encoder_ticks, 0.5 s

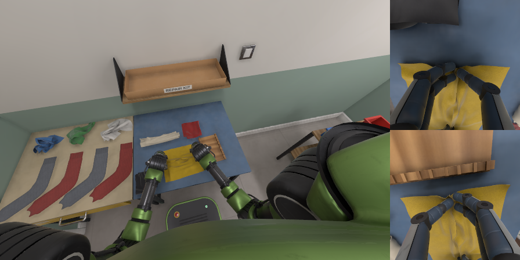R joints -22 -12 101 -17 -53 -152, 427 -109 798, -1 0 -100, -100 0 1, 0, tips 0 -11 146, 12 4 147, -12 5 147. L joints -22 -13 102 -19 -53 -149, 420 111 797, -1 -1 -100, 100 3 -1, 1, tips 0 12 145, 12 -8 146, -12 -4 147. Torso joints 699. Base. Camera 97 -16 1690, 51 -12 -85, -23 -97 0
1800,1910,3197,1854,1448,315,0,0,-11,146,12,4,147,-12,5,147,1796,1899,3206,1837,1442,348,1,0,12,145,12,-8,146,-12,-4,147,699,0,0,2048

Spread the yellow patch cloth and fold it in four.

1800,1910,3193,1854,1449,315,0,0,17,129,12,-17,135,-12,-18,135,1796,1900,3201,1837,1442,348,0,0,9,145,12,-1,146,-12,0,146,698,0,0,2048
